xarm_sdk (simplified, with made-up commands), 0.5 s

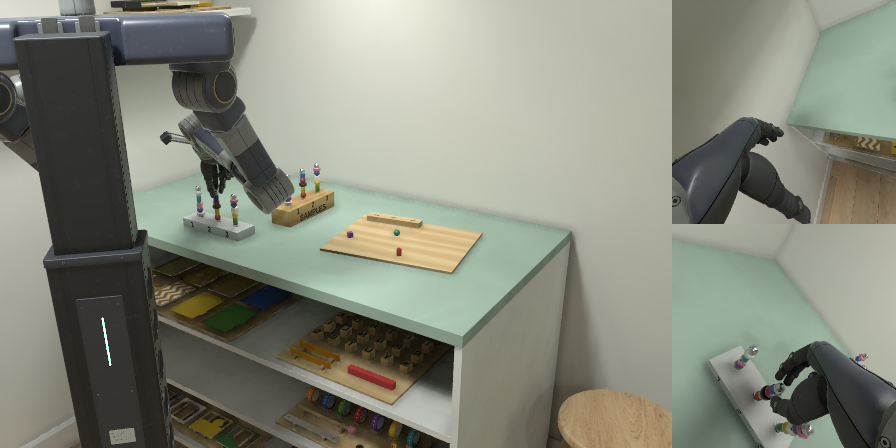R 524 -200 121, -1 0 -100, 92 -38 0, 21, tips 15 29 124, 23 65 125, 6 65 125, -10 40 66, -22 39 59. L 495 182 246, 0 0 -100, -100 0 0, 96, tips 15 12 123, 21 -106 124, 4 -106 125, -13 -107 122, -28 -104 102. Base. Camera -1255 -245 683, 92 -15 -36, -17 -98 -2
right.set_servo_cartesian([523.5, -199.6, 120.9, -179.8, 0.3, 67.6])
right.set_gripper_position(185)
right.move_thumb(15.1, 28.9, 124.4)
right.move_index(23.2, 64.8, 125.5)
right.move_middle(5.9, 64.9, 125.1)
right.move_ring(-9.9, 40.1, 65.8)
right.move_little(-21.7, 39.3, 59.2)
left.set_servo_cartesian([494.9, 182.2, 246.1, 179.9, 0.1, -90.0])
left.set_gripper_position(850)
left.move_thumb(15.0, 12.0, 123.1)
left.move_index(21.1, -105.7, 124.2)
left.move_middle(4.0, -106.2, 125.3)
left.move_ring(-12.5, -106.9, 121.5)
left.move_little(-28.1, -104.4, 102.2)
base.move(0.0, 0.0, 0.0)

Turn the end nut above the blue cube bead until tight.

right.set_servo_cartesian([523.7, -200.8, 121.1, -180.1, 0.2, 89.5])
right.set_gripper_position(187)
right.move_thumb(15.3, 28.4, 124.4)
right.move_index(23.2, 64.9, 125.5)
right.move_middle(5.9, 64.9, 125.0)
right.move_ring(-10.0, 40.0, 65.8)
right.move_little(-21.4, 39.3, 59.3)
left.set_servo_cartesian([495.2, 182.2, 245.7, 179.8, 0.1, -90.0])
